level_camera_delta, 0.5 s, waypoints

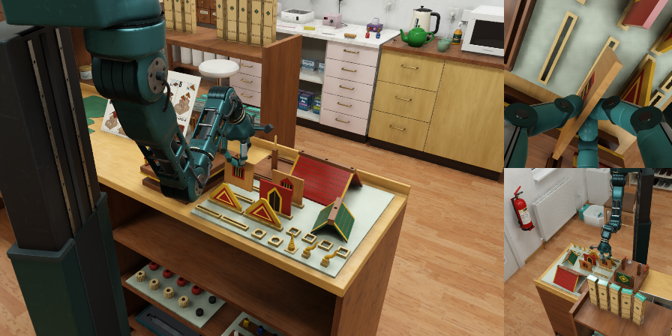R -32 644 1159, 0 100 2, -58 2 -81, 2, tips 0 -14 153, 6 4 151, -6 4 150. Base. Camera 1627, 1 50 87, 100 -2 0

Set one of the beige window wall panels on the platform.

R513367603520525514498t500512494i488493492m511494493
